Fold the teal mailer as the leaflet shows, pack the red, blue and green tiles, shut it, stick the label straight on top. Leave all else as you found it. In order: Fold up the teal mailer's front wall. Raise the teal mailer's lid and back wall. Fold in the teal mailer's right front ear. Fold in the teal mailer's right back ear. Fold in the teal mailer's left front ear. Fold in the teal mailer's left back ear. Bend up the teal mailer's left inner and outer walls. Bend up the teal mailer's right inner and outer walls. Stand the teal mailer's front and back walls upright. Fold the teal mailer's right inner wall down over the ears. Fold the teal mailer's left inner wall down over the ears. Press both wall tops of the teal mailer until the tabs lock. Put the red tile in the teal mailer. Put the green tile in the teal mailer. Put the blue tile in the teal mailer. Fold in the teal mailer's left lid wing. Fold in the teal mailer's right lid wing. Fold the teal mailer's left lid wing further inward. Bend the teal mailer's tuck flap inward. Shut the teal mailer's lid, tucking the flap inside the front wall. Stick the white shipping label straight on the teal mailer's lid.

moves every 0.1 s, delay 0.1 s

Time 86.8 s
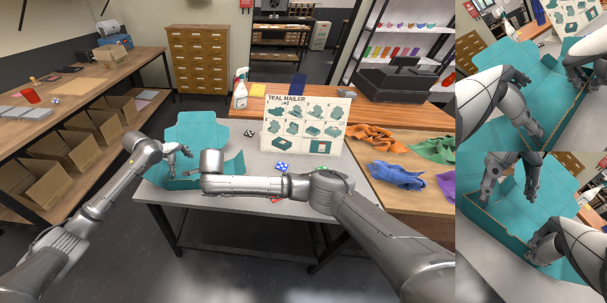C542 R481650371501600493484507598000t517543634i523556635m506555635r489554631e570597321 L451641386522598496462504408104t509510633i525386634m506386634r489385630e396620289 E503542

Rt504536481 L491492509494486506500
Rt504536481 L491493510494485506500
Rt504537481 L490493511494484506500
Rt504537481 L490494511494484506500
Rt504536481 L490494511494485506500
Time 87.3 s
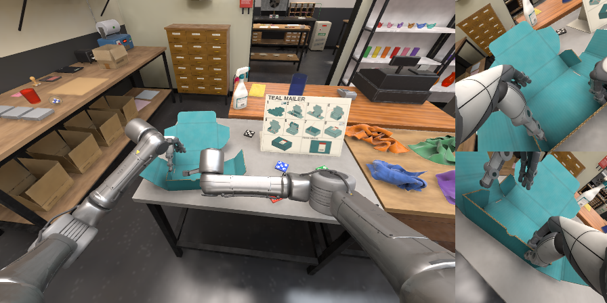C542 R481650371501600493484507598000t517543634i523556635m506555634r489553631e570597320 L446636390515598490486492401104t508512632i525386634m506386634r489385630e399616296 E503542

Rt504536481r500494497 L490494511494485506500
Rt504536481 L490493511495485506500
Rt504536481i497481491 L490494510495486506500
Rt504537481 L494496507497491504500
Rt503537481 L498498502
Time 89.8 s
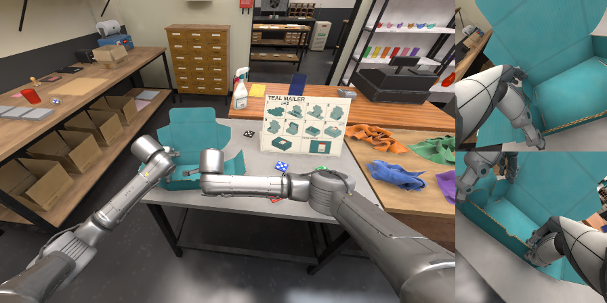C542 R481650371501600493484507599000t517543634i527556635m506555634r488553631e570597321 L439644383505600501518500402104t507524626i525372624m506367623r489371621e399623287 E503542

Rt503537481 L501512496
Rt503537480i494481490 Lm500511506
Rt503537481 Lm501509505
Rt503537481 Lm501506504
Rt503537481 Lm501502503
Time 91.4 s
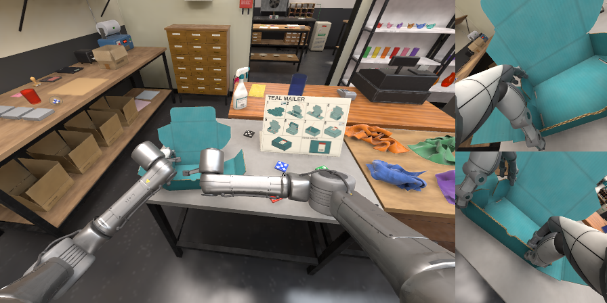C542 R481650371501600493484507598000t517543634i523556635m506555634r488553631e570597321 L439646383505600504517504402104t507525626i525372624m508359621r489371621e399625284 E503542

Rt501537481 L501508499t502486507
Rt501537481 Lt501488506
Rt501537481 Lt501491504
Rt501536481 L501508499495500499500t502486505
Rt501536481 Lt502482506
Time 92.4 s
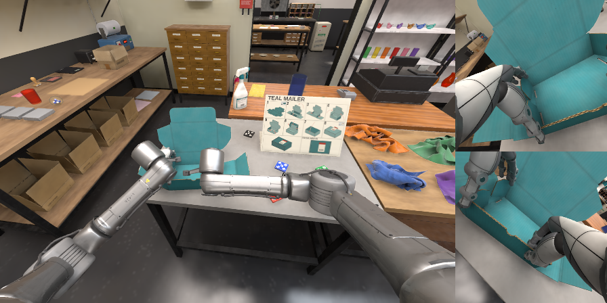C542 R481650372501600493484507598000t517543634i523557635m506555635r488553631e570597321 L439646383505600504517503401104t508516631i525372624m507359622r489371621e399625285 E503542

Rt499536481
Rt499536481
Rt499535481 L500509500
Rt499535481 L501510498
Rt499535481 L501510497
Rt499535481 L501510496
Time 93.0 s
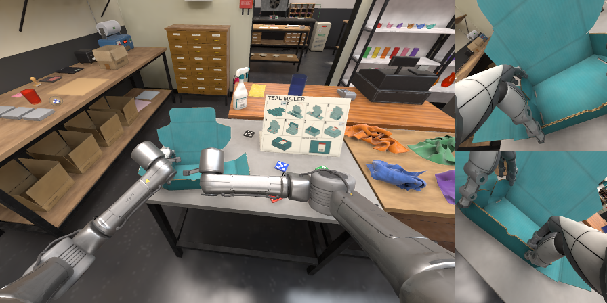C542 R481650372501600493484507598000t517543633i523557635m506555634r489553631e570597321 L439646383504600504517503401104t508515631i525372624m507359622r489371621e399625284 E503542

Rt499535482 L501510497
Rt499535482
Rt498535482
Rt498535482
Rt498535482
Rt498535482 L501510498
Rt498535482 L501510496
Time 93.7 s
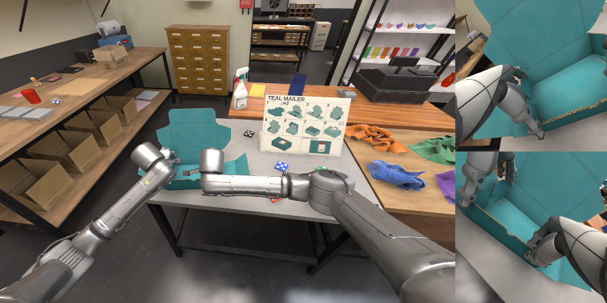C542 R481650372501600493484507598000t517543633i523557635m506555634r489553631e570597321 L439646382504600504517503401104t509512632i525372624m507360622r489371621e399626283 E503542

Rt498535482i497481491 L501511494
Rt498535482 L501511494
Rt497535482i497482491 L501511495t501492502
Rt497535482i495483492 Lt501491502
Rt497535482 Lt501490502
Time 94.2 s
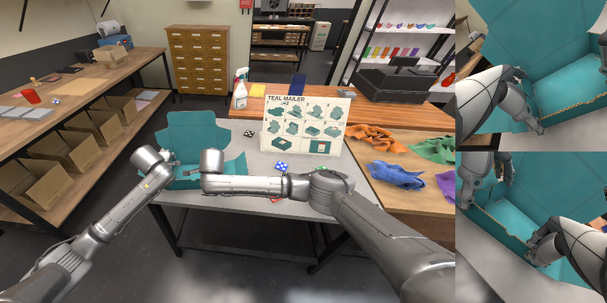C542 R481650372501600493484507598000t517543633i525557635m506555634r489553631e570597321 L440646380504600505517504402104t509505635i525372624m506360622r489371621e398627281 E503542

Rt497535482i498480490 Lt502489502
Rt497535482i499479489 Lt502488502
Rt497535482i498480490
Rt499530486i497484492m500492496r500495498
R500502500t498513495i499493497m500497498r500498499e499498501
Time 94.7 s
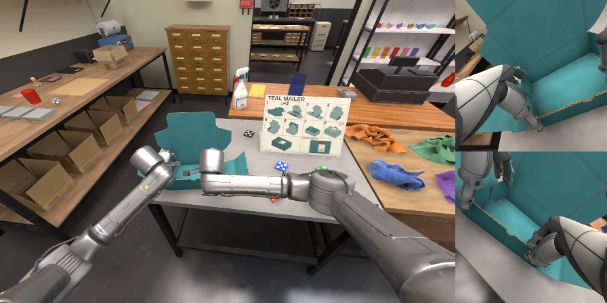C542 R481650372501600493484507598000t517543633i524556635m506555634r489553631e570597321 L440647379504600505517504402104t510500635i525372624m506360622r489371621e398627281 E503542

R498498501501501500500t500499500i500501500m499500500r500501500e498497502
R498497502i502500500m499500500
R499496501i500501500m500501500r500501500
R502486500t500500499r500501500
R505473501t500499500i500502500m500502500r500502500
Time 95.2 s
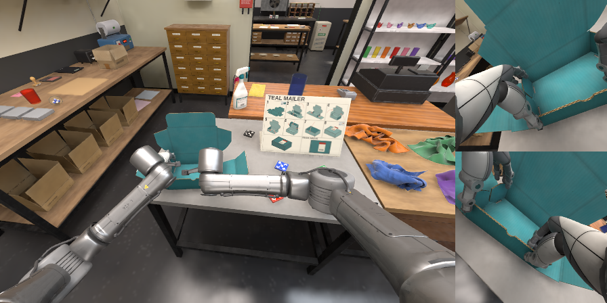C542 R480649372501600494485506599001t517540634i523559635m506557635r489555631e569596321 L440647379504600505517504402104t510498636i525372624m507360622r489371621e398627280 E503542

R509466503t499494500i500506500m500507500r500507500
R514469504t498490500i501510500m500511500r500512500
R523475507500501503500t498489500i501512500m500513500r500515500e525488502
R533481509501501507500t498489500i501511500m500512500r500509499e538493496
R544486512501501510500t498491500i501510500m500511500r500511500e549498489
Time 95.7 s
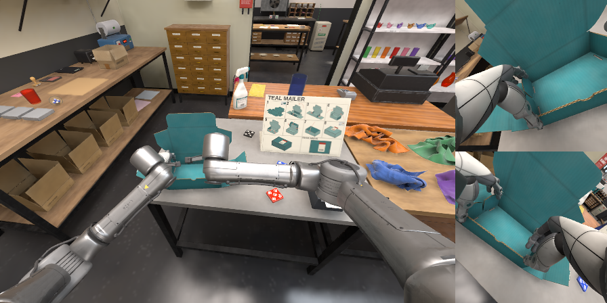C542 R486635373499600495485505599021t516532634i524568635m506568635r489567631e576590324 L440647379504600505517504402104t511498636i525372624m507360622r489371621e398627280 E503542

R551488514500502511500r500509500e553500483
R554490515500502511500e553500479
R553491515501502511500e550498477
R552497515501501508500
R551503515500501505500
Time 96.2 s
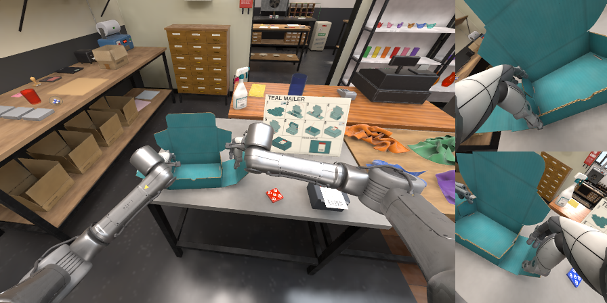C542 R510628380480598497487501599040t514523634i525578635m506579635r489579631e602589315 L440647379504600505517504402104t511497636i525372624m507360622r489371621e398627280 E503542

R546509514500501503500
R540512513
R525510508
R510505504
R500500501
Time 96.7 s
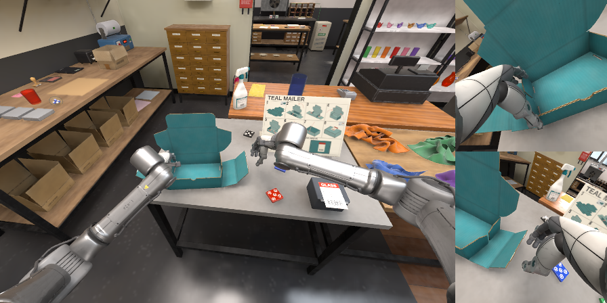C542 R532632387475597497488500599040t514523634i525578635m506579635r489579631e616588306 L439647379504600505517504402104t511497636i525372624m507361622r489371621e398627280 E503542

hold
hold
hold
R498514501500500499500
R496528502
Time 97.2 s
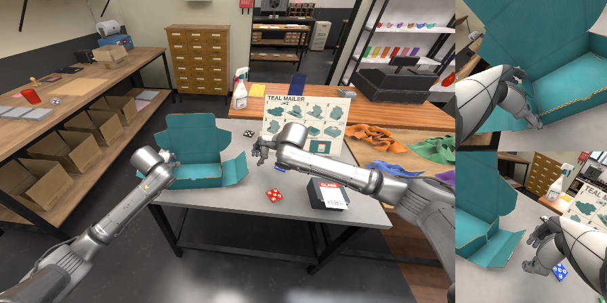C542 R532632387475597497488500599040t514523634i525578635m506579635r489579631e616588306 L440647379504600505517504402104t511497636i525372624m507361622r489371621e398627280 E503542

R496535502e491516498
R496532501500500499500
R493522501501500498500
R489511501500499496500
R484497501498493493500
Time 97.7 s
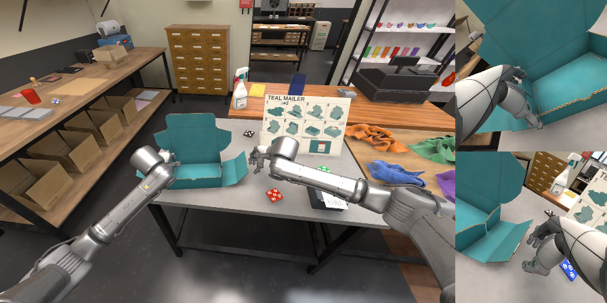C542 R530647388477597497488500599040t514523634i525578635m506579635r489579631e612595305 L439647379504600505517504402104t511497636i525372624m507361622r489371621e398627280 E503542

R481486501496487489500
R480480501495481487500
R480480500495478486500
R482483500496477488500
R482486499498476491500
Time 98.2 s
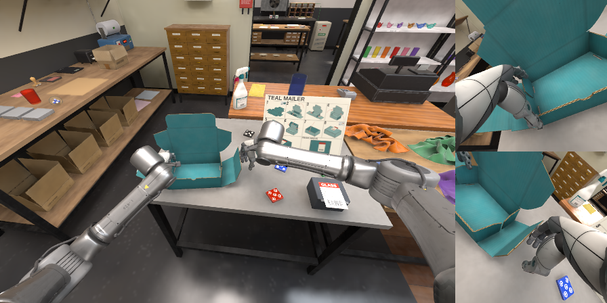C542 R522640388500599487461512591040t514523634i525578635m506579635r489579631e604584317 L440647379504600505517504402104t511497636i525372624m507361622r489371621e398627280 E503542

R484488499501474495500
R486490500503474499500
R486491500503473502500
R485493500503473502500i499500500
R484494501503473503500
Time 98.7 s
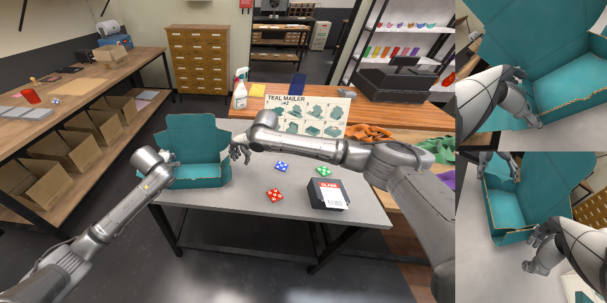C542 R514634388510599493424512564040t514523634i525578635m506579635r489579631e599574323 L440647379504600505517504402104t511496636i525372624m507361622r489371621e398627280 E503542

R484495502502473503500
R483496503502474503500
R483499503502474503500i501501500
R483503504501474505500
R481505505499474507500
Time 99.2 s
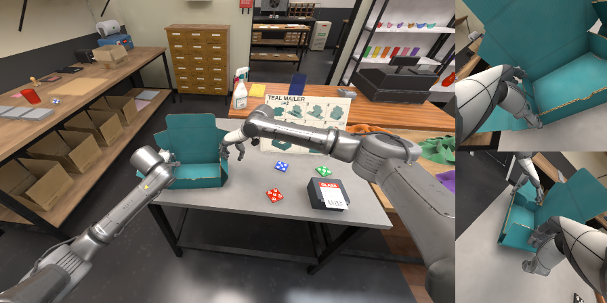C542 R506633389506600501403505522040t514523634i525579635m506578635r489579631e592571326 L440647379504600505517504402104t511496636i525372624m507361622r489371621e398627280 E503542

R480508504499478508500m501500501
R480510502499484508500
R482513500499491507500
R483515499499497507500e483511500
R486518499500500507500m500501500
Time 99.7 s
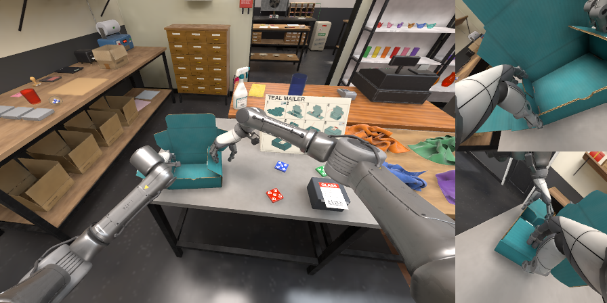C542 R495637390491600499401491493040t514523634i525578635m507578636r489579631e578577328 L440647379504600505517504402104t511496636i525372624m507361622r489371621e398627280 E503542

R488520499500500507500
R491523499500500507500
R494523500500500506500m499504501
R498516500500501503500
R500507500
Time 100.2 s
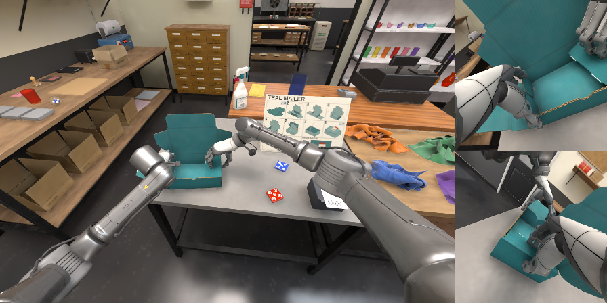C542 R490647390479598499402479493041t514523634i525579635m506579635r489579631e573585326 L440646379504600505517504401104t511496636i525372624m507361622r489371621e398627280 E503542

hold
hold
Ri500499500
R500501500t500501500i500501500m500501500r500498500 Lt501496501m499507505
R498504500500500498500t501504500m501500500r500495500 Lt500499500m500502501
R497506501500500496500 Lt500501500m500500499
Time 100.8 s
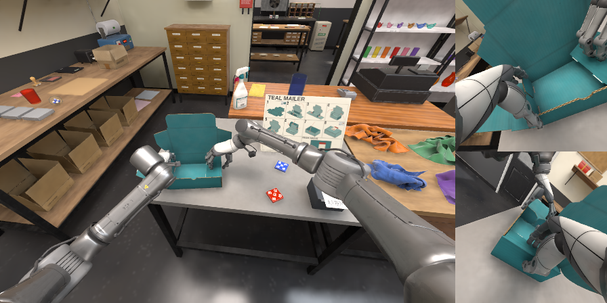C542 R490648390479598499402479494041t514523634i525579635m506581635r489578631e573586326 L440646379504600505517504402104t511496636i525372624m507361622r489371621e398627280 E503542

R498507501500500495500r500495500 Li500499499m500500499r500499499
R500507501500500495500t500506499i499496499m500498499r500499500 Lt500501500i500498499m500501501r500498499
R501507500500500495500t500506499
R502507500500500495500t500505499i500496500r500499500 L500505499t499504499m500504503r500498499
R503508500500500495500t500504499m500499500 L500502500t499505499m500505504r500499499
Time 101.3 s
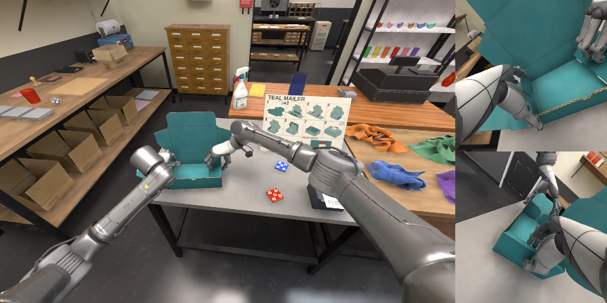C542 R490651391487599499401487494036t515527633i524578635m507579634r489575631e570585327 L440647379505600504517503402104t510499636i525370623m508356618r488369620e398627280 E503542

R503508500501501495500t500503499 L500497500m500506504
R503507500501501494500t499503500i500498500m500498501r500498500 L501491499t500501500m499507505
R503506499500500495500t499502500i500497499 L501483497t500499500
R504503498500500495500t500503500r500499500 L500471494m499504502
R504502498501500495500t500504500i499496500m500498500r500499500 L499462493t498512496i500500499m500502500
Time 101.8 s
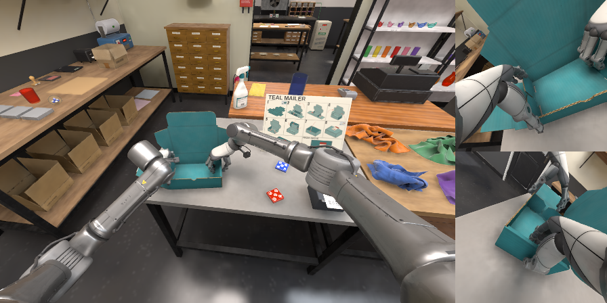C542 R491655390496600499400496494031t515530633i525576635m507577635r489574631e568584326 L440644378505600501517500401104t510503635i525370623m507362622r488368619e398625281 E503542

Rt500506499m500498499r500499500 L493465494499501499500t497520493m500503500
R501501499t500506499i500495500m500497499r500498500 L485472497500502498500t497521491i500499499m500504500
Rt500507498i500494499m500496499 L471479501500505496500t498516493
R500501498t500508498i500494498 L459482503500507495500t499509495m500502500
R500502498t500509498i499493499m500497500r500498500 L450484504500508494500t499505497m500501500
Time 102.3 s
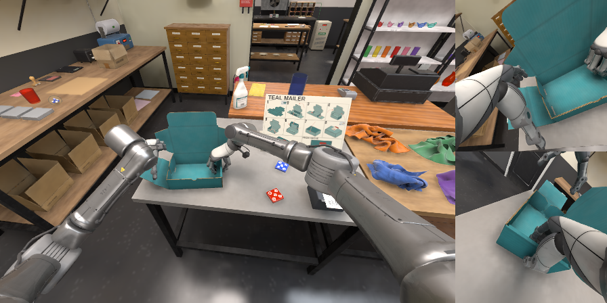C542 R492656390500600500400500494024t516533633i525573635m507574634r489573631e567583326 L433628376508600500513499401104t507524627i525369622m507367622r488368619e392620284 E503542

R500504498t500510498i499493499 L448485504501508494500t500503498
R501505498t500512497m500497500r500498499 L452486504501507494500
R501506498t500514496i499492498r500498499 L461488504501506495500
R501508499t500516495i499491498m500497499 L478493503
R501509498t500517495m500496499r500499500 L493497501
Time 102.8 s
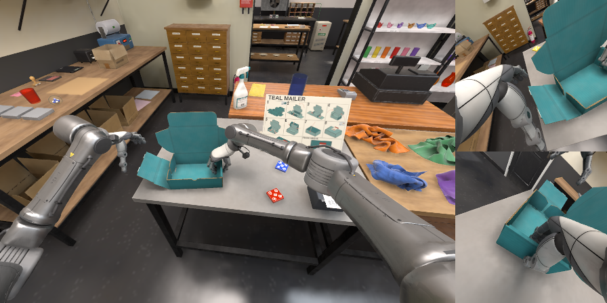C542 R492656391500600501400500494022t516533633i524571635m507572635r489571631e567584327 L408621379520598499499499400104t507527625i525369622m507368622r488368619e379612278 E503542

Rt501518495i499491498
Rt501519494i499490497m499496499r500499500
Rt502520494i499489497m499495499r500498500
Rt502521493i499488497
Rt502522493m500495499r500498500
Rt502523492i499487497r500497499
Rt502524491i499487496m500494498 L501500501
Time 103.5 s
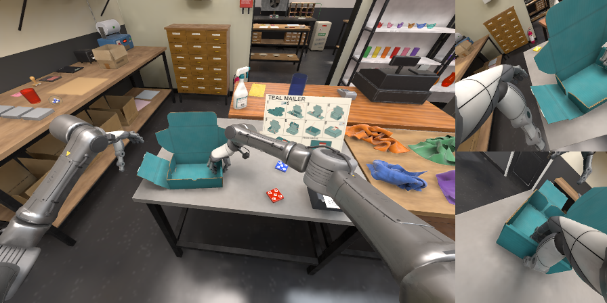C542 R492657391500600501400500494022t516533633i524571634m506571634r489571631e566584327 L407621379519598499499499400104t507527626i525369622m507368622r488368619e378611278 E503542

Rt502525491i499486496
Rt502526491 L500500501
R501507498t503527490i499486496
Rt503528489m500494498
Rt503529488i498485495r500497500
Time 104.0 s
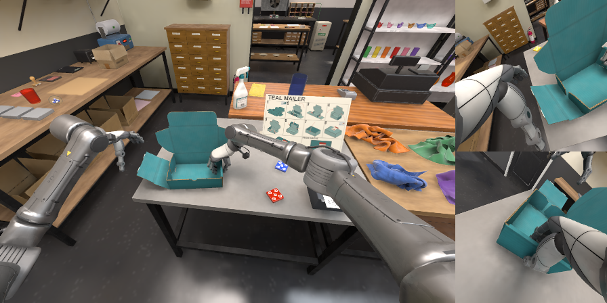C542 R492657391500600501400500494020t516534633i525570634m506570634r489570630e566584327 L407621380519598499499499400104t507527626i525369622m507368622r488368619e378611278 E503542

Rt503530488i498484495m500493498
R501507498499500502500t503530488
R502506498499500504500t503531487i498483495r500496499
R503506498499500505500t503532486i498483494m499493498
R503506498500500506500t503533486i498482494m499492498r500495499
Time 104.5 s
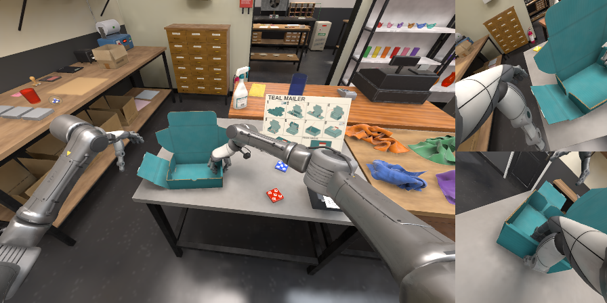C542 R492657391497600500400497494019t516535633i524570634m507570634r489569631e567585327 L407621380519598499499499400104t507527626i525369622m507368622r488368619e378611278 E503542

R504506498500500506500t503532486
R503505498499500506500t503531487
R502505498499501506500t502529487m500493497r500495499
R502504497499501506500t502527488r500495499
R501503497500500505500t501525489i498484494
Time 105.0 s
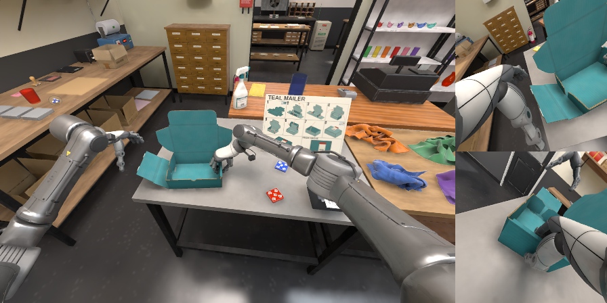C542 R493657391487599499401487494010t517541631i524567634m506567633r489567631e570588325 L407621379519598499499499400104t507527626i525369622m507368622r488368619e377611278 E503542

R500503497500500502500t501526488i498481493m500491497r500495498
Rt501525489r500495498
Rt501525489i499481493
R500502498500500498500t500524489m499493498e493495503
R499502498500500495500t500524489i498482493
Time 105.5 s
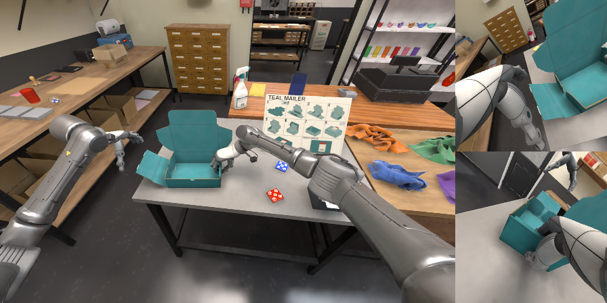C542 R494657390483599499402483494004t518545631i524564634m507564633r489564630e571589324 L407621379519598499499499400104t507527626i525369622m507368622r488368619e378611277 E503542

R499503498500500492500t500524489
R499503498500500492500t500524489
R499504498501500492500t500524488
R499505498501500492500t500524488
R499505498500500494500t500525488
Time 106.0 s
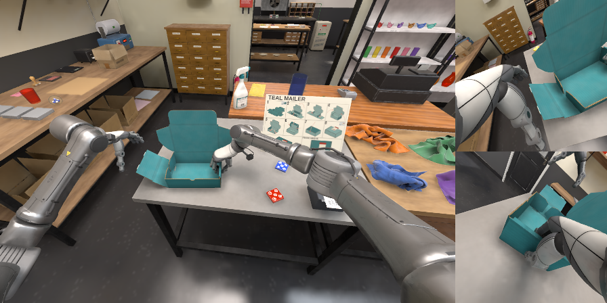C542 R493657391495600500400495494004t518544631i524564634m506564633r489564630e569585326 L407621379519598499499499400104t507527626i525369622m507368622r488368619e378611278 E503542

Rt499525488r500498500
Rt499525488
Rt499525488
R501505498t499525488r500497499 L501500500t500502499m500501501r500502501
Rt499525488 L495505501500501500500t500497501i500504504m500505504r500505504
Rt499525488 L487512504499503500500t501493502i500507506m500508506r500509506
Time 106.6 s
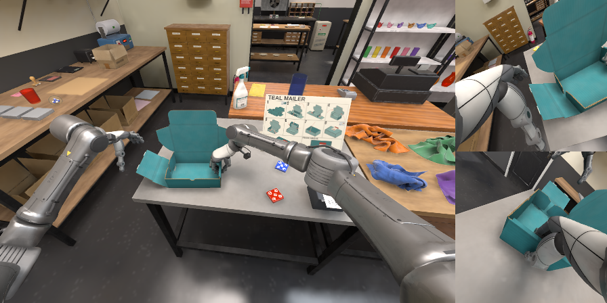C542 R493657391500600500400500494004t518544631i524563634m506563633r489563630e567584327 L407621379519598499499499400104t507527626i525369622m507368622r488368619e378611278 E503542

Rt498525488 L482516506499504501500t501489504i500510507m500510507r500510507
Rt498525488 L482516506500503501500t501492503i500511507m500511507r500511507
Rt498525488 L485517505500503501500t500496502i500511507m500511507r500511506
Rt498525488 L489519504i500511506m500511505r500511504
Rt498525488 L494522502t500498500i500512503m500511502r500511502
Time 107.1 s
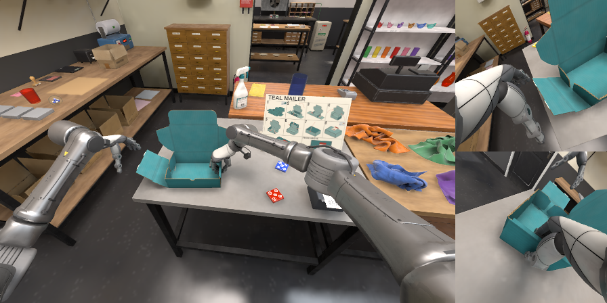C542 R493657391500600500400500494004t518544631i524563634m506563633r489563630e567584327 L399629382518598497493498400104t508517630i525382632m507382633r489383629e376610277 E503542

Rt497525488 L499524500t500496502i500512501m500511500r500510501
Rt497525488 L502525499500501500500t501494503i500511500m500511500r500510500
Rt497525488 L504525499t501493504i500510500m500511501r500510500
Rt497525488 L508517500499502502500t501491502i500510500m500511500r500511500
Rt497525488 L514507500498504504500t502490501i500511500m500511500r500511500
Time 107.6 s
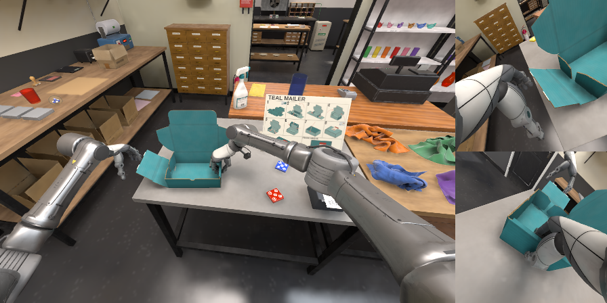C542 R493657391500600500400500494004t518544631i524563634m506563633r489563630e567584327 L397640383519598496492498400098t508512632i525399635m507398635r489398631e379614275 E503542

Rt496525488 L517496501496511508500t502490501i500510500m500511500r500511500
Rt496524489 L519489500494517512500t502490500i500511500m500511500r500511500
Rt496524489 L519484500495522512500t502490500i500511500m500511500r500510500
Rt496524489 L519482500498525510500t502489500i500505500m500505500r500505500
Rt496524488 L518483500500527506500t502490500i500504500m500504500r500503500
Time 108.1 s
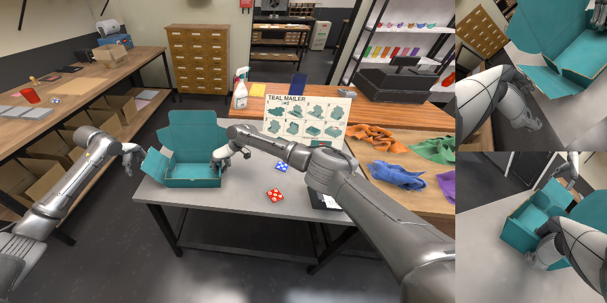C542 R493657391500600500400500494004t518544631i524563634m506563633r489563630e567584327 L405640383501599487470488405061t511495634i525418636m507417635r489417631e379609282 E503542

Rt495525488r500498500 L516486501502527503500t502489500
Rt495524488 L516489501502527500500t502489500
Rt495524489 L515490501503527498500t500494500i500504500m500502500r500501500
Rt495524489r500497499 L516492501503527498500t501482498i499511498m500506499
Rt495524489 L517494502503527497500t502471493i499517496m500509498
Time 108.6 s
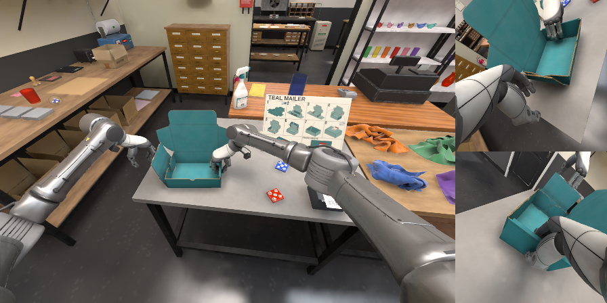C542 R493657391500600500400500494004t518543631i524563634m506563633r489563630e567584327 L412634383490599492433487427043t513481634i525422635m507421635r489420631e377601289 E503542

Rt494524489 L518496503502528497500t500500501i500495500m500498500
Rt494524488 L518497504502527497500t498511502i501489502m500494501
Rt494524488 L518500504502527495500m500492501
Rt494524489 L519503505500526493500m500495501
Rt494524489 L519507505499523492500
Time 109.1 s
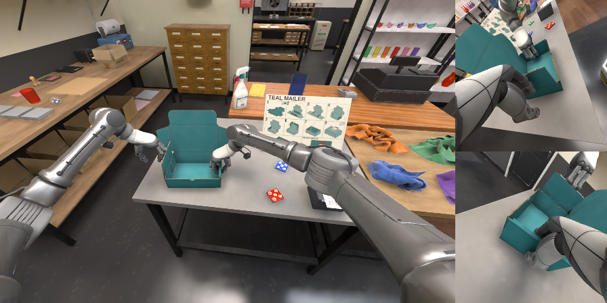C542 R493657391500600500400500494004t518543631i524563634m506563633r489562630e567584327 L422632386495600502404495472038t514475634i525422635m507422635r489421631e381597298 E503542

Rt493524489 L520509504499519492500
Rt493524489 L520511502499511492500
Rt493524489 L519513500500504493500
Rt493524489 L517516499500501493500
Rt493524489 L514520499500500494500
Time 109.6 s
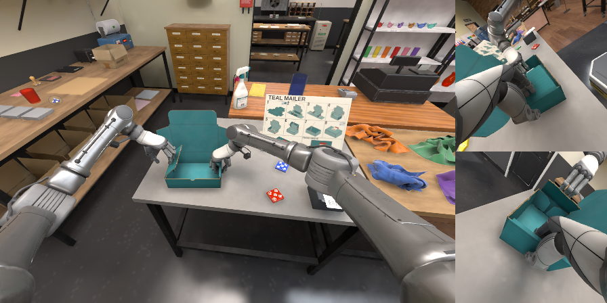C542 R493657391500600500400500494004t518543631i524563634m506563633r489562630e567584327 L431637388509600500400509499039t514477634i525421636m506422635r489421631e390598305 E503542

R501505498t492524489 L512523499500499494500
Rt492524489 L508524499500499494500i500496501
Rt492524489r500497499 L504519499500500496500i500496501
Rt492526488i498481492m500493497 Li500497501m500501500
Rt492526488 L500505499500499501500i500499500m500503500
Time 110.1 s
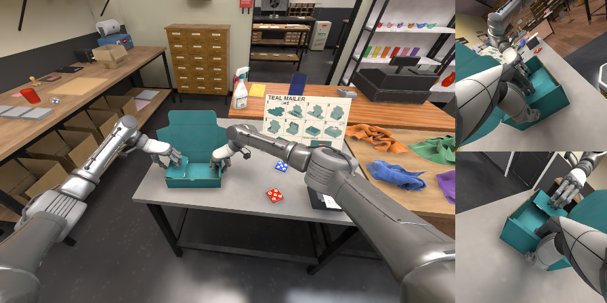C542 R493657391500600500400500494004t518543631i524563634m506563633r489562630e567584327 L437646388521598500402521499042t514477634i525421636m507418635r489421631e394603305 E503542

Rt492526488 L500502499
Rt492526488i497482493m500493498 Lm500503499
Rt492526488 Li500501500
Rt492526488 Li500502500m500503500
Rt492526487i497482492
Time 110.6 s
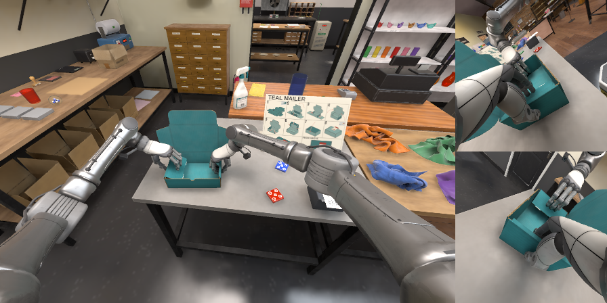C542 R493657391500600500400500494004t518543631i525562634m506563633r488562630e567584327 L437648388521598501402521499041t514478634i525420636m507421635r489421631e394603304 E503542

Rt492527487
Rt492527487
Rt492527487 Lt500499500i500503500r500502500
Rt492527487 L502504501500500503500t501495500i500506500m500501500r500505500
Rt492527487 L503508502500500506500i500507500m499500500r500505500
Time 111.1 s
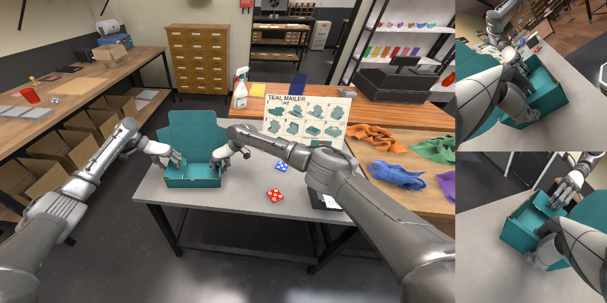C542 R493657391500600500400500494004t518543632i525562634m506562633r489562630e567584327 L437648388521598501402521499039t514477634i525422636m507422635r489421631e394603304 E503542

Rt492527487 L502511502500500507500t501496500i500501499m499500500r500505500
Rt492527487 L500511501500500507500t501496500m500499500r500505500
Rt492526488 L498511500500500508500t500496499i499506499m501502500r500505500
Rt492526488 L497510500500500508500t500495498i499508499m501503499r500501500
Rt492527488 L497507500500500508500t500496499r500502499
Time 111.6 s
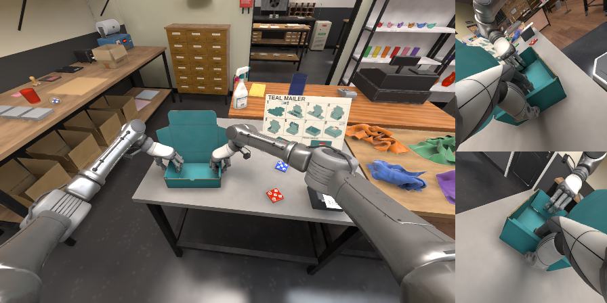C542 R493657391500600500400500494004t518543632i525562634m506562633r489562630e567584327 L436653388510600500400510499031t515471634i525425635m506422635r489428632e395603306 E503542

Rt492527487 L498504500500500507500t500496499i500505499r500502499
Rt492527487 L499502500500500505500t500496500i500505499m500501500r500501500
Rt492527487 Lt500496499i500506499m500502500
Rt492527488 L499502499t500495499i499507499r500501500
Rt492527488 L499502499t500495499i499508499m500503500
